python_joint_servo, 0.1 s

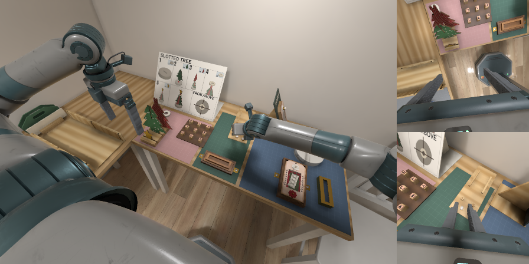R joints 75 9 -100 91 -139 60 66, 673 132 58, 50 31 -81, 53 -85 0, 28. L joints -14 80 34 139 99 -110 47, 325 461 262, 0 0 -100, 0 -100 0, 128. Torso joints 749. Base. Camera 122 44 669, 56 33 -76, 51 -86 0
right.servo_j([1.306, 0.158, -1.741, 1.595, -2.425, 1.044, 1.147])
right.gripper.move(0.028)
left.servo_j([-0.241, 1.395, 0.596, 2.431, 1.725, -1.928, 0.816])
left.gripper.move(0.128)
torso.move(0.749)
base.move(0.000, 0.000, 0.000)

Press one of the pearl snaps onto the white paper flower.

right.servo_j([1.287, 0.154, -1.748, 1.580, -2.449, 1.027, 1.151])
left.servo_j([-0.242, 1.393, 0.595, 2.431, 1.723, -1.928, 0.814])
torso.move(0.750)
